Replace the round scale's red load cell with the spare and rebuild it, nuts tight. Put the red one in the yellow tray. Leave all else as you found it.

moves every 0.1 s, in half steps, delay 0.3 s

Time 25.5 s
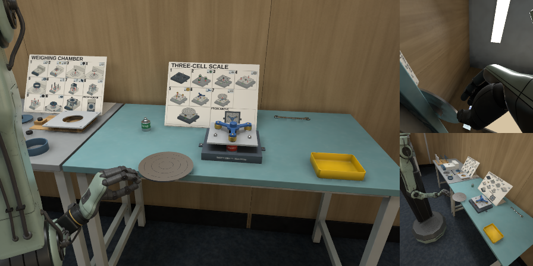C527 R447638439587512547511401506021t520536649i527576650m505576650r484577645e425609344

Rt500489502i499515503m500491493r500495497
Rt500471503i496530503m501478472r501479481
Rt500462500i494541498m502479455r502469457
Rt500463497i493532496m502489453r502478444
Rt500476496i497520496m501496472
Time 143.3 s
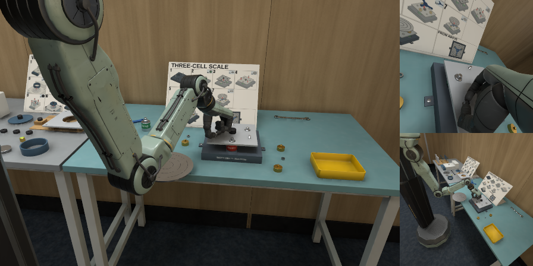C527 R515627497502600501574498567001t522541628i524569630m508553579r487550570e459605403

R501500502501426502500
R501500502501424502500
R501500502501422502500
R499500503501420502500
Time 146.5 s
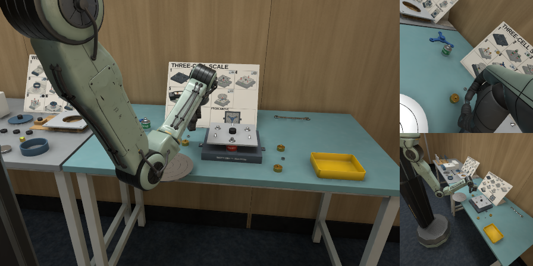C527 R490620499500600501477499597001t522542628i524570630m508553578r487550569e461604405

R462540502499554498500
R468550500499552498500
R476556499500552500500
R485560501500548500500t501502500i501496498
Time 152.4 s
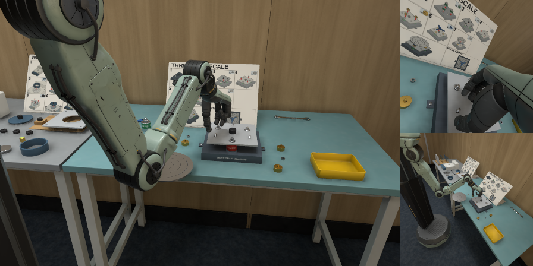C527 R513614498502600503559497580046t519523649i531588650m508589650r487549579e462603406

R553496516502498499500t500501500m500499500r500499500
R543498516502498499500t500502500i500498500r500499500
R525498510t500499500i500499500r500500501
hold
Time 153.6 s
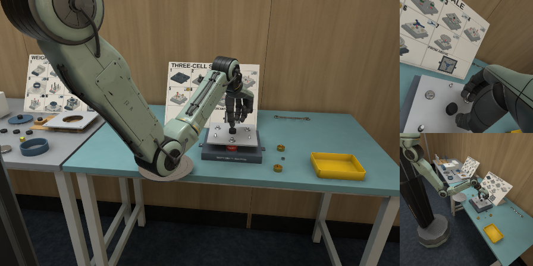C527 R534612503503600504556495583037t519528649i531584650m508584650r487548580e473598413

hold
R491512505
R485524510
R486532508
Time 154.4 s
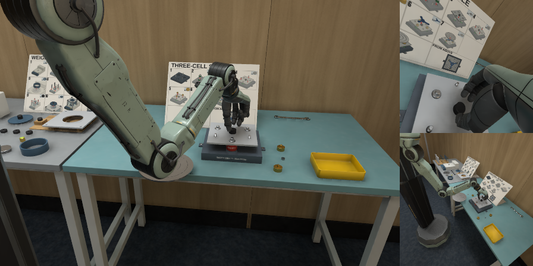C527 R531618505503600504556495583037t519528649i531584650m508584650r487548580e471599412

R500502500t500504500i500495500m500495500
Rt500504500i500495500m500495500
Rt500504500i500495500m500495500
Rt500504500i500500499m500495500
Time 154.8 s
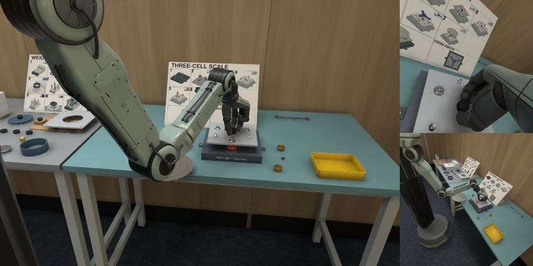C527 R531622504503600504556495583027t520533649i531578650m508579650r487548580e470600411

Rt500506499i499496499m500498499
Rt502518494i498491497m500493496r500500497
R500502500t503528490i498485496m500488494r500500496
Rt503530489i498484495m499486494
Rt503530489i498484495m499486494r500500496
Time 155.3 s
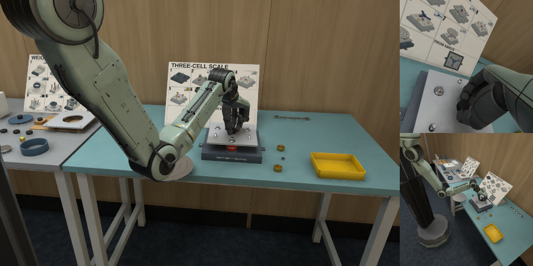C527 R531621505503600504556495583021t519535649i531576650m508575650r487548580e470600411

hold
Rr500500497
Rr500501497
R500498500
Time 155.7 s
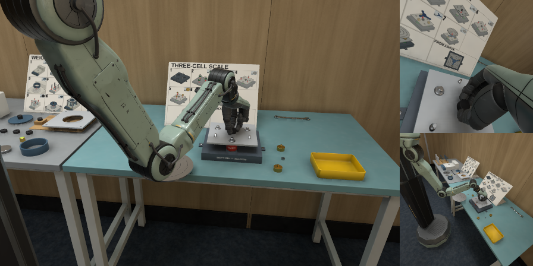C527 R531622505503600504556495583018t519537648i531574650m508574649r487548575e470600411

R500490500r500501497
R500480500
R500470500r500501497
R500466500
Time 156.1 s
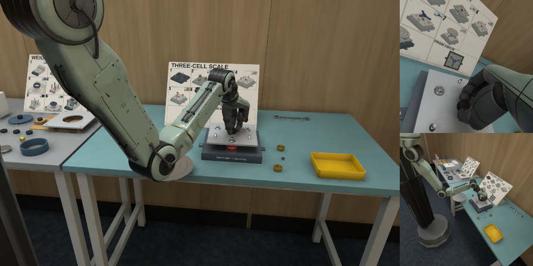C527 R531622505503600504556495583018t519537648i531574650m508574649r487549571e470600411

R500464500
R500468500r500502499
R500478500
hold
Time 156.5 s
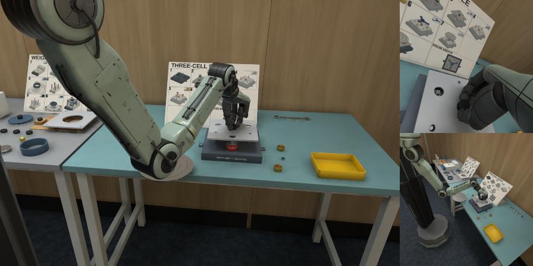C527 R531616505503600504556495583018t519537648i531574650m508574649r487550568e471599412

hold
hold
R476496499
R450496498
R422496498
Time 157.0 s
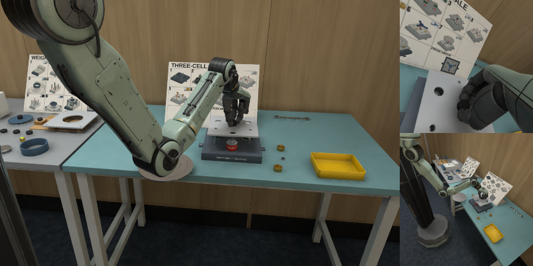C527 R531613505503600504556495583018t519537648i531574650m508574649r487552567e472598413

R402496497
R394496498
R392498497
R392498497
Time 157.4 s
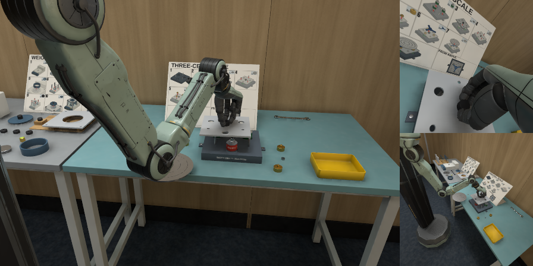C527 R521613505503600504556495583018t519537648i531574650m508574649r487552567e467600411

R392496497
R393496496
R392498497
R392498499
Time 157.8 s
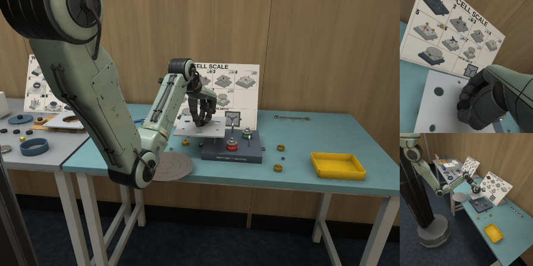C527 R498613504503600504556494583018t519537648i532574650m508574649r487552567e456604407

R392496499
R392496497
R393500496
R393508496
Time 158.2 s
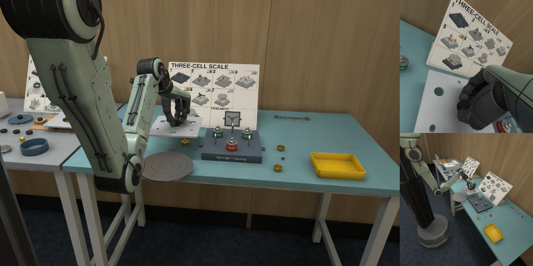C527 R477613504504600504556494583018t519537648i532574650m508574649r487552567e448606403

R394514498
R398524496
R404536496t504530489i497484494
R419554497
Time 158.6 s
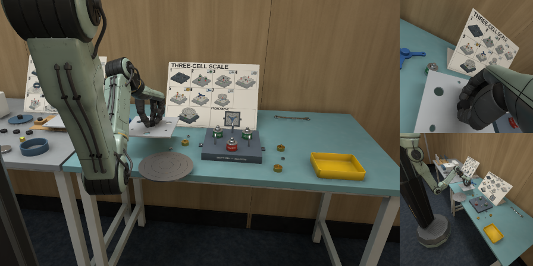C527 R450614503504600504556494583018t519537648i532574650m508574649r487552567e441606402

R437566498
R463562499
R485550499
R497534499
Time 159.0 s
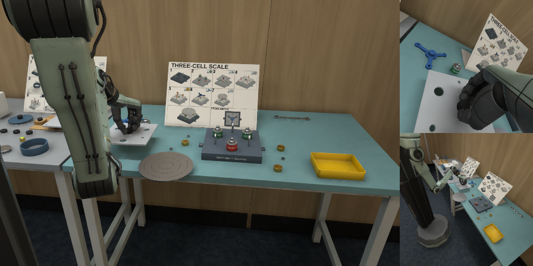C527 R429623503504600504556495583018t519537648i532574650m508574649r487552567e436607400

R502520499t503523492i497488496m500489496
R502508499t501508498i499496499m500496499
Rt500499500i500501500m500501500
hold
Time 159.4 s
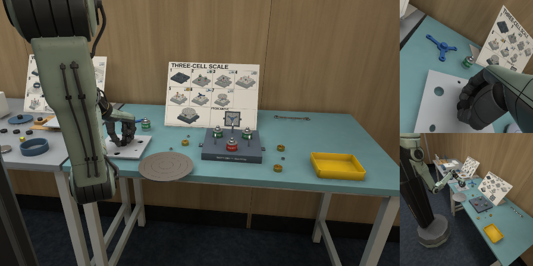C527 R423635503503600504556495583018t519537648i532574650m508574649r487552567e436608396

Ri500501500
Rt500500499m500501500
Rt500498500i500503500m500503500
Rt500494500i500508500m500507500r500498503
Rt500492500i499510499m500509499r500497507
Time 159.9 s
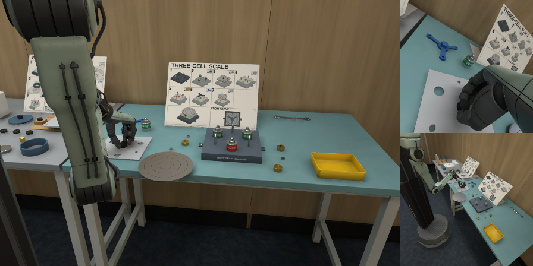C527 R424637503503600504556495583022t519535648i532576650m508576650r487552567e436608396

Rt500495500i499506500m500505500r500497508
Rr500498508
Ri500499500r500499506
hold
hold
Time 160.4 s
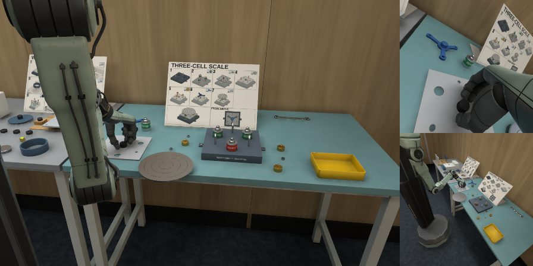C527 R424637503503600504556495583038t519528648i531585650m508584649r487549573e436608396

hold
R500482500t501495500i500504500m500504500
R502462499t501492500i500507500m500507500
R510446498t500494500
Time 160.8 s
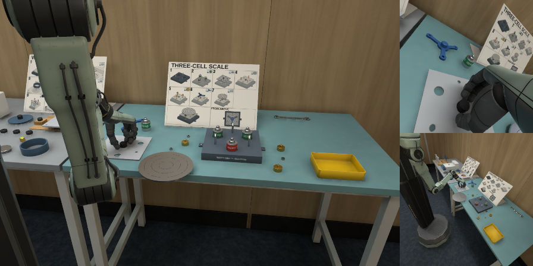C527 R424637503503600504556495583037t519528648i531584650m508584650r487548579e436608396

R523438498
R549438494
R575444488
R591456486500502500500
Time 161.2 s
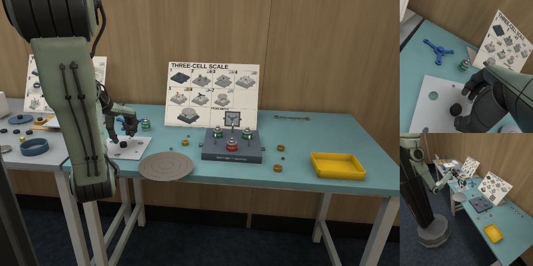C527 R425627503503600505556495583050t520521648i531590650m508590650r487548579e435607398

R599472485
R603484484499502498500
R603490484
R603494484499502498500
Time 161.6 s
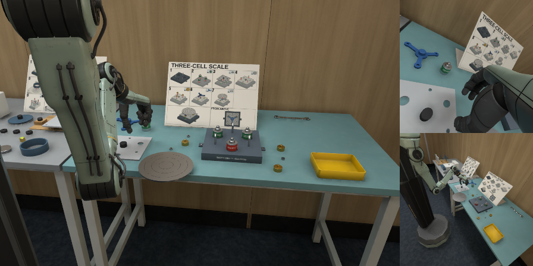C527 R439617501502600505556495582051t519521648i531591650m508591650r487548579e439607399

R603498484
R604500486
R604500486501504497500
R603498484
